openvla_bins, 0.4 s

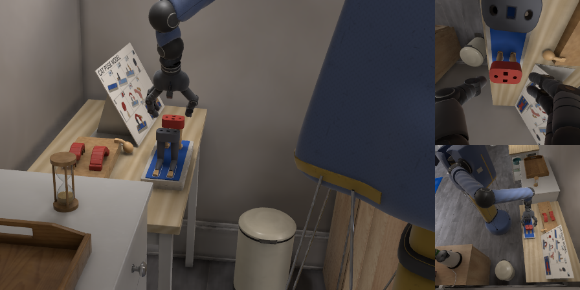R -149 -113 1745, -5 65 75, -100 -8 1, 85, tips 0 -55 177, 15 52 178, -15 53 178. Base. Camera 801, 6 -91 -41

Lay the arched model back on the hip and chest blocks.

72 141 92 117 126 126 142 128 128 128 128 128 128 128 128 128 128 128 128
